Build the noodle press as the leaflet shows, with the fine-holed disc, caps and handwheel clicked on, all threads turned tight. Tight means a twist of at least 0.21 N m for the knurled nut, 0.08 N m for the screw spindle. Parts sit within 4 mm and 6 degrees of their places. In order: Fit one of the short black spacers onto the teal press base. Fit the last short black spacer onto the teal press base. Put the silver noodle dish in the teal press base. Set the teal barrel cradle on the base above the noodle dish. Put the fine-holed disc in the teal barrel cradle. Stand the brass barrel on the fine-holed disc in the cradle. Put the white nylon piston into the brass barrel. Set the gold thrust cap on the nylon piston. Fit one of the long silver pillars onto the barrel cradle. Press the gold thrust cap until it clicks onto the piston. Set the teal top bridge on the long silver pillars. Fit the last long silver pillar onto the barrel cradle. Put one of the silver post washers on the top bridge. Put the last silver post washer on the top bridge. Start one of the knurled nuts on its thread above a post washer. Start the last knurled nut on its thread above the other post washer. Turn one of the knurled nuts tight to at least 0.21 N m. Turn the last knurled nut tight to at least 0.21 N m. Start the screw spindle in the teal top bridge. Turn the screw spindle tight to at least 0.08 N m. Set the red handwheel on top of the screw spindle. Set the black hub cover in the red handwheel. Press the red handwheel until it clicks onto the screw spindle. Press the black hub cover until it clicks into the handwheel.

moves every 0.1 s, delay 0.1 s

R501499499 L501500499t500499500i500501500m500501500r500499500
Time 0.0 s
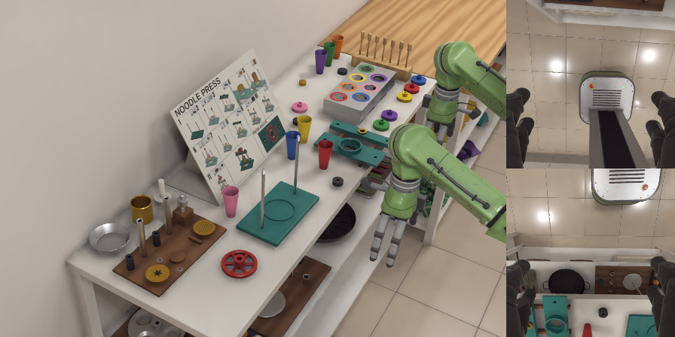C539 R620756593500600500451500413126t518426647i518574647m482574647r482426647e678715548 L578756506500600500549500587126t518574647i518426647m482426647r482574647e635709457

Rt500506500i500494500m500494500r500506500 L494502495500494501500t500494500i500506500m500506500r500494500
Rt500512500i500489500m500489500r500511500 L485507488501484502500t500488500i500512500m500512500r500488500
Rt500511500i500489500m500489500r500511500 L473510481501471502500t500489500i500511500m500511500r500488500
Rt500509499i500490499m500490499r500510499 L464513474500460500500t500491500i500511500m500511500r500489500
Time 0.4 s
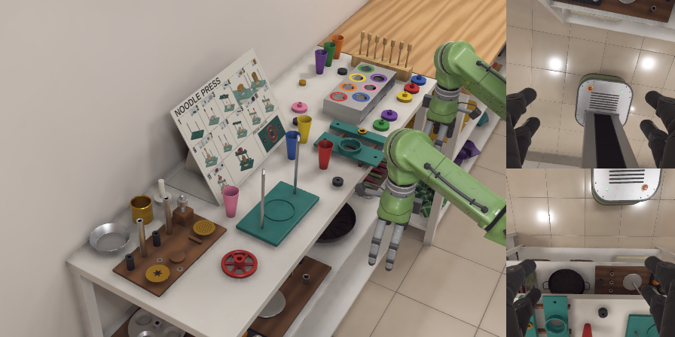C539 R620756593500600500451500413114t518435647i518565647m482565647r482435647e678715548 L574758503499600501535500594114t518565647i518435647m482435647r482565647e635710457

R500500500t500506500i500489500m500489500r500511500 L459511471500454499500t500494500i500511500m500511500r500489500
Rt500505500i500489500m500489500r500511500 L460508471500454499500t500495500i500511500m500511500r500489500
Rt500505500i500495500m500495500r500505500 L467504476500460499500t500495500i500511500m500511500r500489500
Rt500507500i500496500m500496500r500504500 L477501483500471500500t500493500i500511500m500511500r500489500
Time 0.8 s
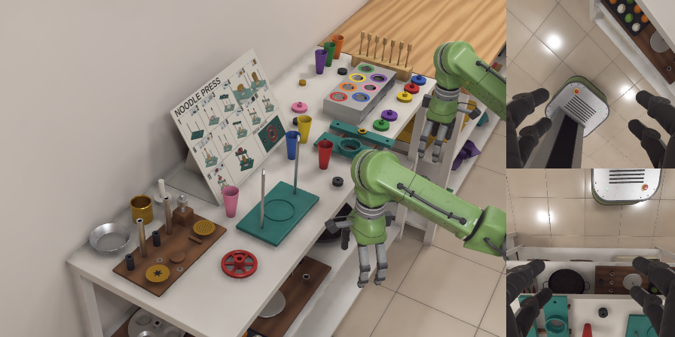C539 R620756593500600500451500413092t518444647i518552647m482552647r482448647e678715548 L557762492501600501473500596092t518556647i518448647m482448647r482551647e628714461

Rt500508500i500496500m500496500r500504500 L487500490499483501500t500492500i500511500m500511500r500489500
Rt500508501i500481499m500481499r500519499 L496499495499493501500t500491500i500511500m500511500r500488500
Rt500498500i500498500m500498500r500502500 Lt500491500i500512500m500512500r500488500
Rt500499500i500499500m500499500r500501500 Lt500491500i500512500m500512500r500488500
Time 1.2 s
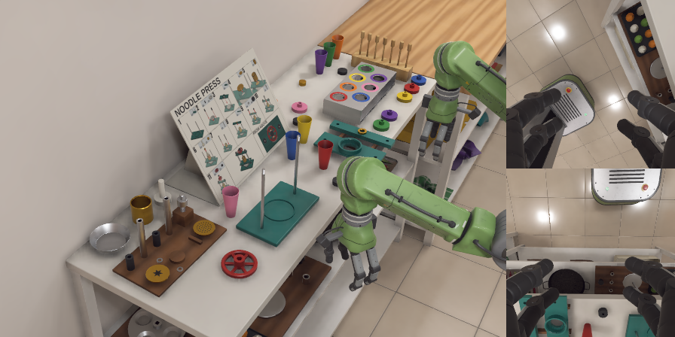C539 R620756593500600500451500413073t518453647i518542647m482542647r482458647e678715548 L552763488500600500452500588069t518546647i518461647m482461647r482538647e623715462

Rt500500499i500507500m500507500r500493500 Lt500492500i500512500m500512500r500488500
Lt500490500i500506500m500506500r500494500
Ri500503500m500503500r500497500 Lt500488500i500506500m500506500r500495500
Lt500488500
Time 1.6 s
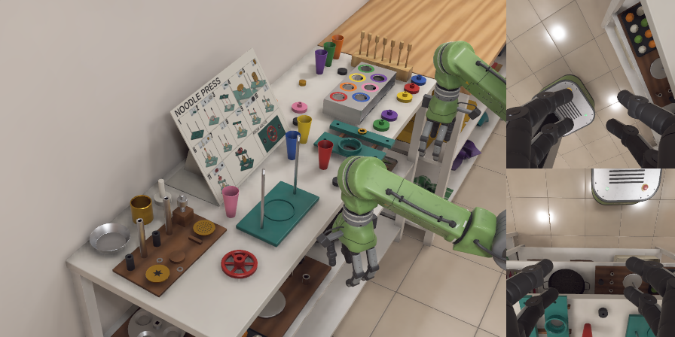C539 R620756593500600500451500413078t518452646i518547647m482547647r482453647e678715548 L552763489500600500453500588045t518534647i518473647m482473647r482526647e623715462

Lt500493498i500513497m500513497r500488497
Re499506501 Lt500499500i500501500m500501500r500499500e500499500
Lt500498500i500498500m500498500
hold
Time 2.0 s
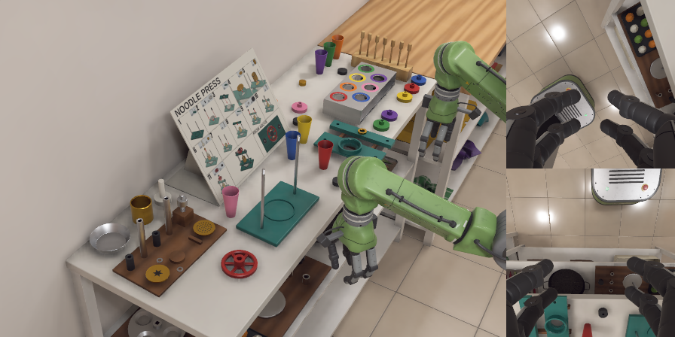C539 R620756593500600500451500413079t518452646i518548647m482548647r482452647e678716548 L552763488500600500453500588030t518526646i518480646m482480646r482520646e623715462

Lt500498500
Lr500501500
hold
hold
B501503497
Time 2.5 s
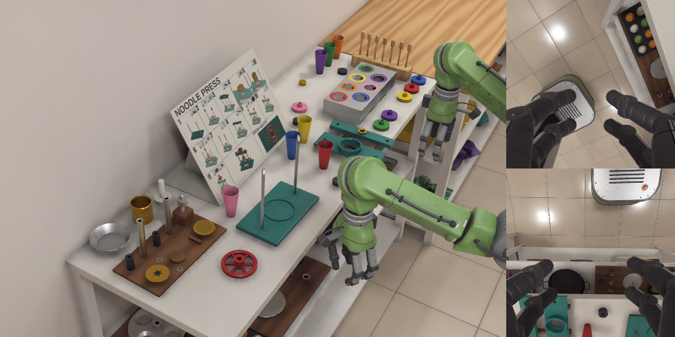C539 R620756593500600500451500413079t518452646i518548647m482548647r482452647e678717548 L552763488500600500453500588032t518524647i518476647m482476647r482524647e623715462

B502509491
B503517484
B505525477
B507533469
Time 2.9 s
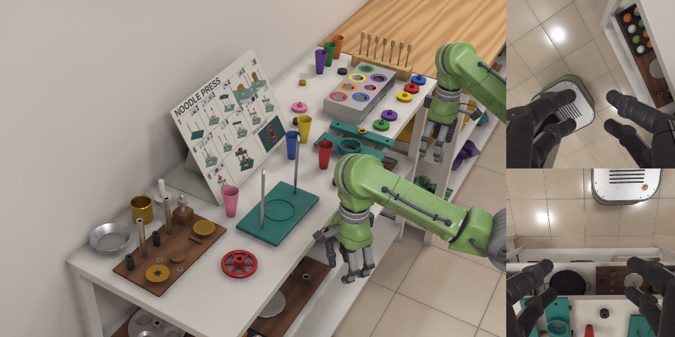C539 R621756592500600500448500415079t518452646i518548647m482548647r482452647e677717545 L550762490500600500456500590032t518524647i518476647m482476647r482524647e620715461

B509540462
B511546457
B513551452
B514556447
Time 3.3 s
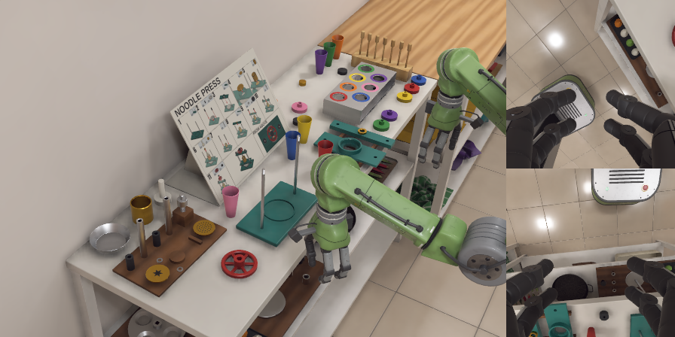C539 R619756584500600500439500421079t518452646i518548647m482548647r482452647e671717533 L538762490500600500466500594032t518524647i518476647m482476647r482524647e606715455

B515560443
B516562441
B516564439
B516565438
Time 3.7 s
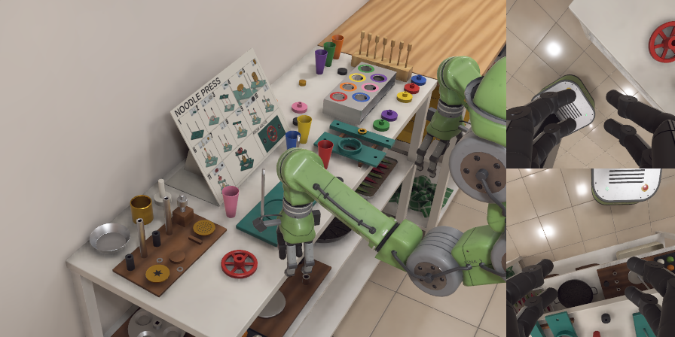C539 R617756574500600500426500432079t518452646i518548647m482548647r482452647e659717515 L521762495500600500482500598032t518524647i518476647m482476647r482524647e583715449

B516566438
B517564439
B516562441
B515559444
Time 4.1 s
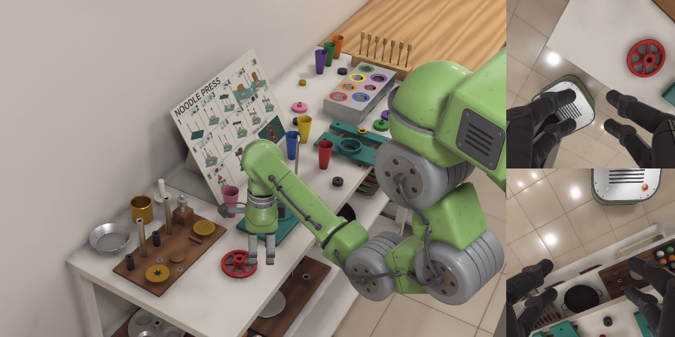C539 R612756563500600500415500447079t518452646i518548647m482548647r482452647e644717498 L503763502500600500500500600032t518524647i518476647m482476647r482524647e557715446

B513555448
B512550453
B511544458
B509538463
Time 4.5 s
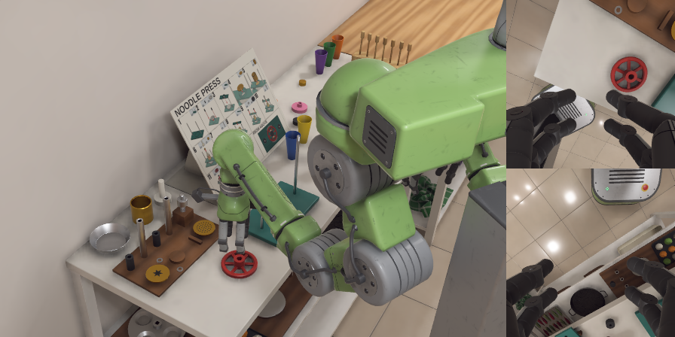C539 R606756555500600500408500460079t518452646i518548647m482548647r482452647e628717485 L490763511500600500515500599032t518524647i518476647m482476647r482524647e534715448

B507532470
B505525477
B503516484
B502508492
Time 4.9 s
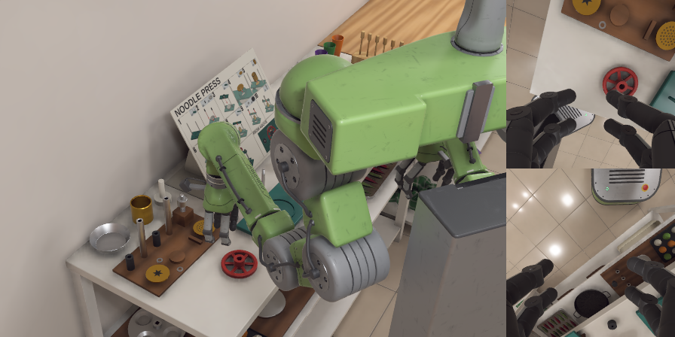C539 R603756551500600500405500468079t518452646i518548647m482548647r482452647e618717479 L483763517500600500523500597032t518524647i518476647m482476647r482524647e521715451

hold
hold
hold
hold
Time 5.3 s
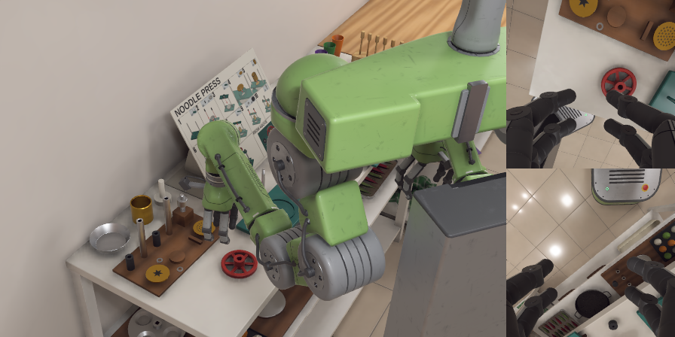C539 R604756551500600500405500468079t518452646i518548647m482548647r482452647e616717478 L484763518500600500524500597032t518524647i518476647m482476647r482524647e519715451

hold
L497500499500498500500
L490500500500491500500
L481499502500481500500
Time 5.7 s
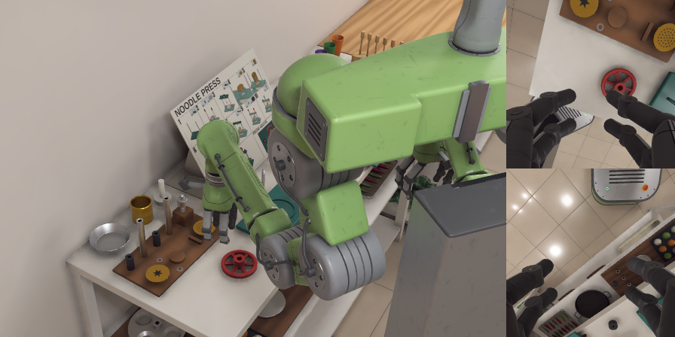C539 R603756551500600500405500468079t518452646i518548647m482548647r482452647e616717479 L483763518500600500521500598032t518524647i518476647m482476647r482524647e519715451

L468500504500469500500
L456502505500459501500
L448506505500454501500
L445509505500453500500
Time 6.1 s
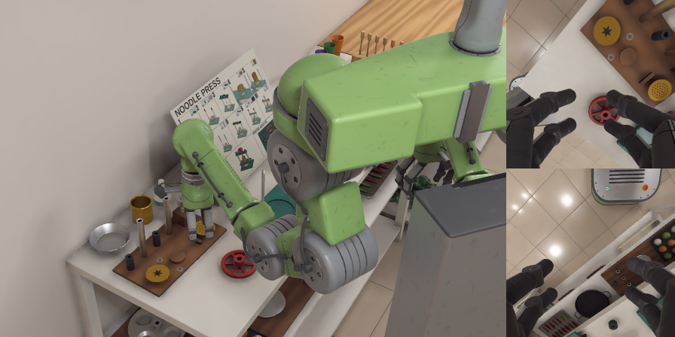C539 R604756551500600500405500468079t518452646i518548647m482548647r482452647e616717479 L468763520500600499473501596032t518524647i518476647m482476647r482524647e513716458

L446515504501452500500
L449520504501451501500
L454527505500451501500
L459531506500452501500
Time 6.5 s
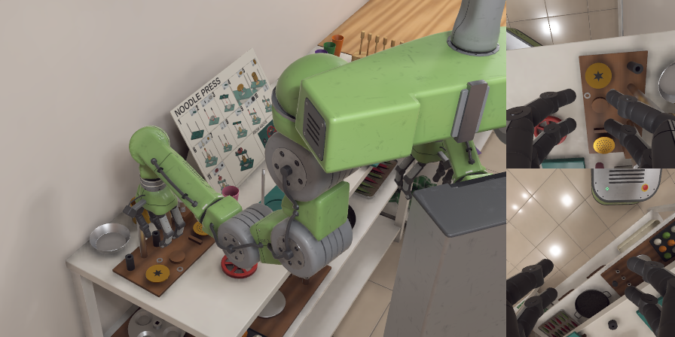C539 R603756551500600500405500468079t518452646i518548647m482548647r482452647e616717478 L445771523501600500418501557032t518524647i518476647m482476647r482524647e500718467

L465534506500455501500
L470534506500459502500
L479529504501469502500
L488521503501480501500
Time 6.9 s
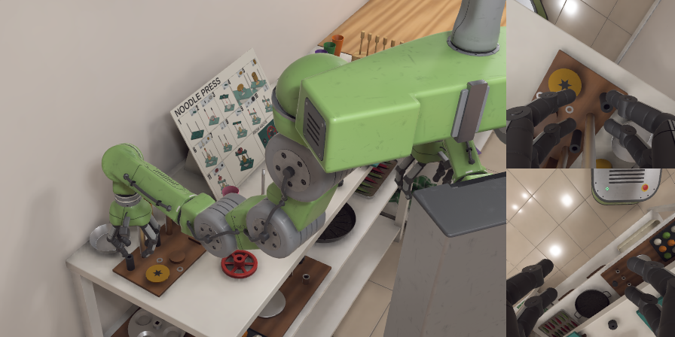C539 R603756551500600500405500468079t518452646i518548647m482548647r482452647e616717478 L431785525501600499400501498032t518524647i518476647m482476647r482524647e489718474

L496511501501491501500
L500503500
hold
hold
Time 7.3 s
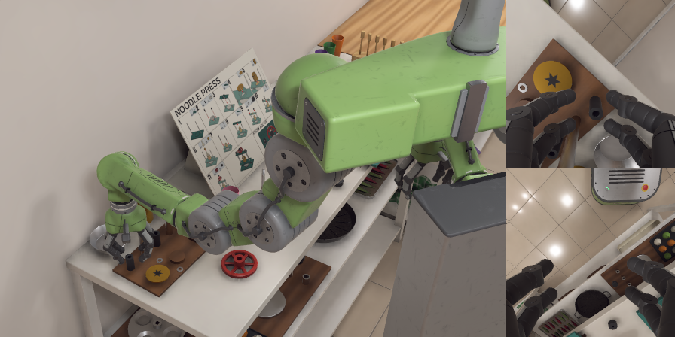C539 R603756551500600500405500468079t518452646i518548647m482548647r482452647e616717478 L429789526501600500401501486032t518524647i518476647m482476647r482524647e486717475

L501499499500500500500
hold
L498504499
L494513499
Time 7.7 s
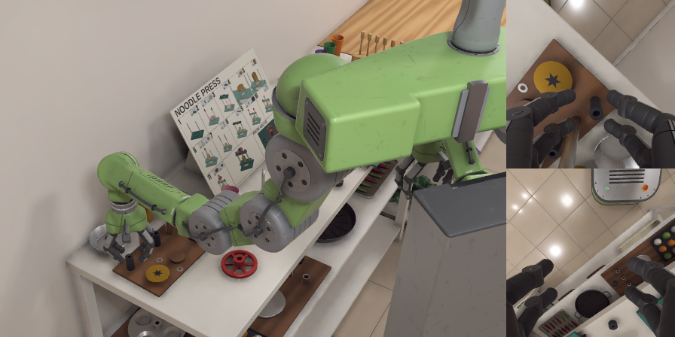C539 R603756551500600500405500468079t518452646i518548647m482548647r482452647e616717478 L429789526500600500401501486032t518524647i518476647m482476647r482524647e486717475

L493517498
L496516499
L500511499
L502505499
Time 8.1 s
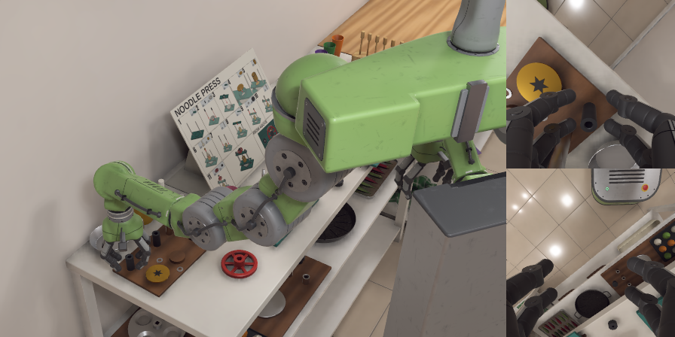C539 R603756551500600500405500468079t518452646i518548647m482548647r482452647e616717478 L426796526501600500401501486032t518524647i518476647m482476647r482524647e483716477

hold
hold
hold
hold
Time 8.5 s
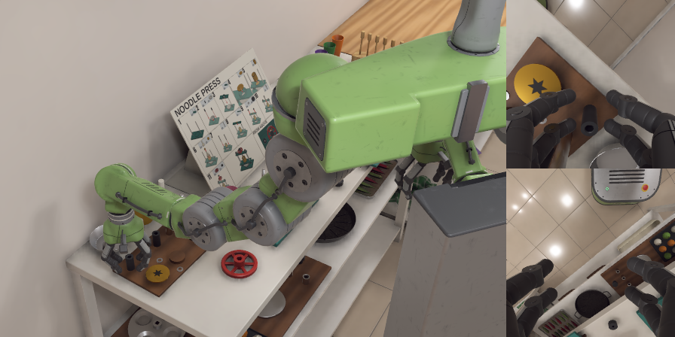C539 R603756551500600500405500468079t518452646i518548647m482548647r482452647e616717478 L426797525501600500401501486032t518524647i518476647m482476647r482524647e483716477

hold
hold
L502498499
hold
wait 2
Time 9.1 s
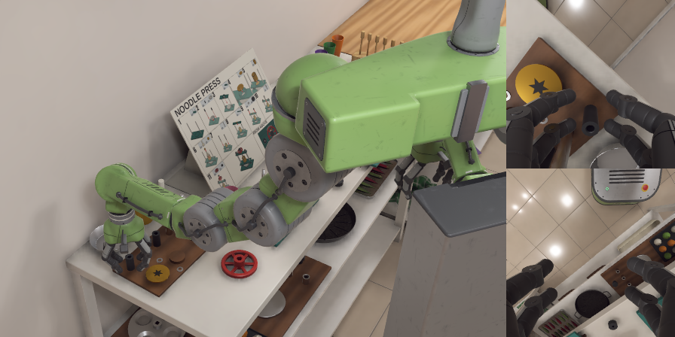C539 R603756551500600500405500468079t518452646i518548647m482548647r482452647e616717478 L427797525501600500401501486032t518524647i518476647m482476647r482524647e484716476

Lt500497500i500503500m500503500r500497500
Lt500492500i500508500m500508500r500491500
Lt500488500i500512500m500512500r500488500
Lt500497499i500504499m500504499r500495499
Lt500495498i500508497m500508497r500491497
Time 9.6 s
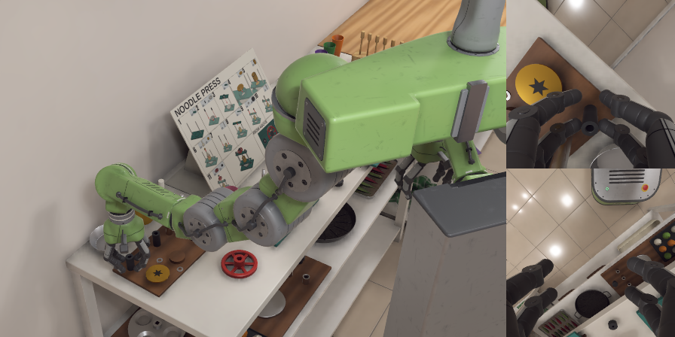C539 R603756551500600500405500468079t518452646i518548647m482548647r482452647e616717478 L427797525501600500401501486014t518515647i518484647m482483647r482516647e484716476

Li500506497m500508497
Lt500495499i500507498m500509497r500491497
hold
Li500502500
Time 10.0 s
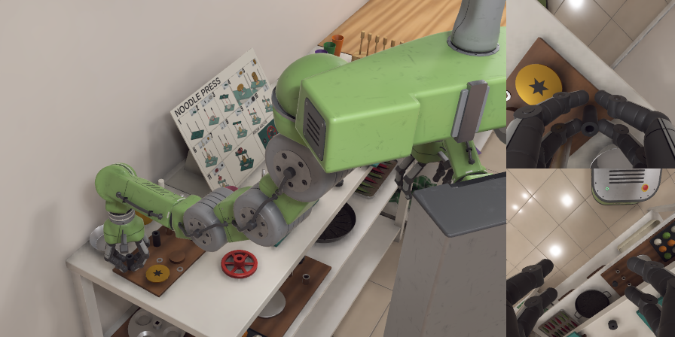C539 R603756551500600500405500468079t518452646i518548647m482548647r482452647e616717478 L427797525501600500401501486004t518511645i518491644m482484646r482515646e484716476

hold
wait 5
L501492499
L501485499
L501480499
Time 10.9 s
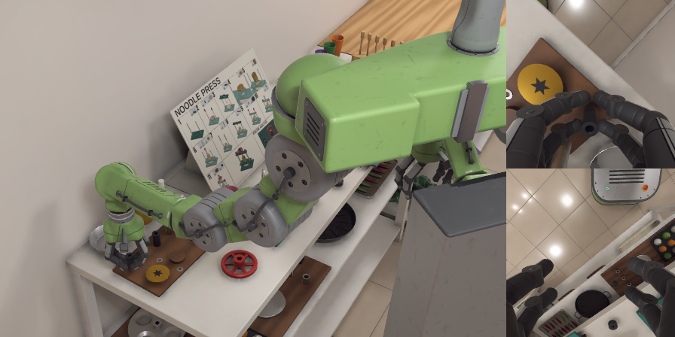C539 R603756551500600500405500468079t518452646i518548647m482548647r482452647e616717478 L426795525500600500401500486002t518510645i518492644m482484646r482515646e484717476

L505478499500499500500
L514477500500498500500
L526478501500496500500
L539476501500494500500
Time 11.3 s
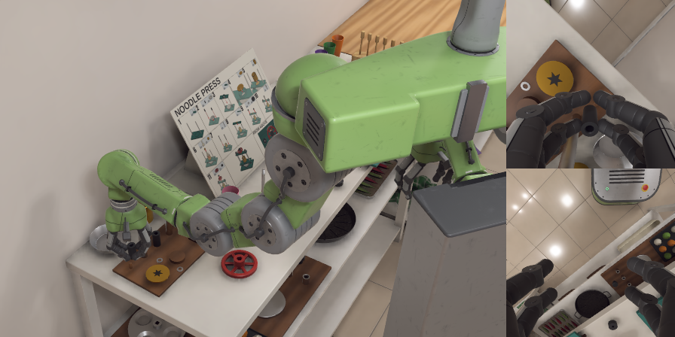C539 R603756551500600500405500468079t518452646i518548647m482548647r482452647e616717478 L430786526500600500401500484002t518510645i518492644m482484646r482515646e487718474

L548473502500493500500
L553471504500493500500
L554470507500493499500
L553470511500492499500
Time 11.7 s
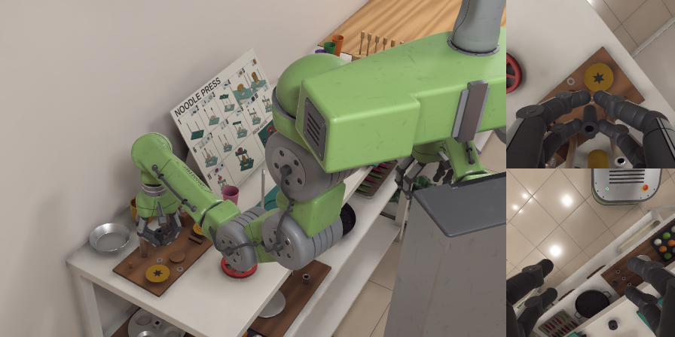C539 R603756551500600500405500468079t518452646i518548647m482548647r482452647e616717478 L450775527499600501403499474002t518510645i518492644m482484646r482515646e499722469

L550470516499493499500
L546471524499494499500
L543471531499495499500
L541472535499496499500
